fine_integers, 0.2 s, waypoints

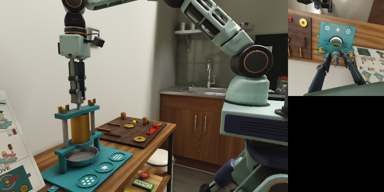R 523 325 244, 0 1 -100, -43 90 1, 38. Base. Camera 78 727 339, 45 -88 -17, -89 -46 1
52276,32500,24378,-6972,30628,97,3835,0,0,0

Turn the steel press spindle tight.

52311,32506,24397,-7976,30380,106,3836,1,16,0
